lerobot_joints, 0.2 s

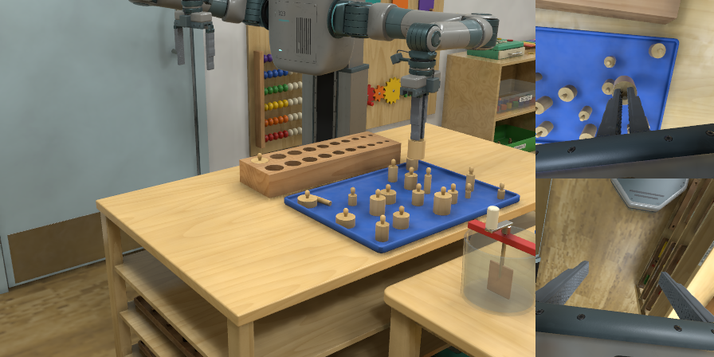R joints 104 32 -85 114 -74 97 -96, 511 -109 1017, 0 0 -100, 0 100 0, 128. L joints 95 90 -91 96 -90 95 -86, 440 673 906, 0 0 -100, -100 1 0, 11. Torso joints 623. Base. Camera 1992 1497 1432, -70 -62 -35, -66 76 -1
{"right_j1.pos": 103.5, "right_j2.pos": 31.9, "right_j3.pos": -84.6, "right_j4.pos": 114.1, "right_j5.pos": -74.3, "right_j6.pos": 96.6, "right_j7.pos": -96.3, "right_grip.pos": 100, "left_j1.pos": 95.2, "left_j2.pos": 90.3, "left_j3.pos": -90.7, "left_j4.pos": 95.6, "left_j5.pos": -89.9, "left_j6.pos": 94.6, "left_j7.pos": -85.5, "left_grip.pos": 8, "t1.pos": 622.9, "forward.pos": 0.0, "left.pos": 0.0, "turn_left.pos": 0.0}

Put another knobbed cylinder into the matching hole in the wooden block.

{"right_j1.pos": 103.5, "right_j2.pos": 32.0, "right_j3.pos": -84.9, "right_j4.pos": 114.3, "right_j5.pos": -74.4, "right_j6.pos": 96.3, "right_j7.pos": -96.3, "right_grip.pos": 100, "left_j1.pos": 101.0, "left_j2.pos": 85.0, "left_j3.pos": -96.4, "left_j4.pos": 99.0, "left_j5.pos": -88.4, "left_j6.pos": 94.3, "left_j7.pos": -76.8, "left_grip.pos": 0, "t1.pos": 624.7, "forward.pos": 0.0, "left.pos": 0.0, "turn_left.pos": 0.0}
